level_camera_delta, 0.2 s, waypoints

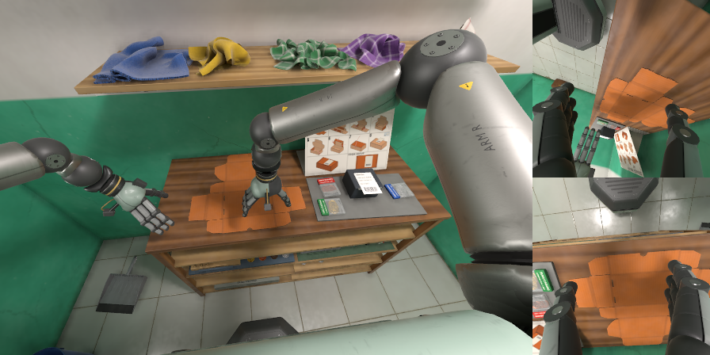R 1 552 368, 0 100 0, -99 0 -12, 126, tips 0 -75 145, 23 74 147, 0 74 147, -23 74 147. L -337 549 349, 51 86 7, -38 15 91, 126, tips 0 76 145, 23 -74 147, 0 -74 147, -23 -74 147. Base. Head -7 48. Camera 1505, 0 75 67, 100 0 0

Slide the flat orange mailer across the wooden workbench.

R507510501500500500500i500500500m500500500r500500500 L499500500500500499500 B500501500
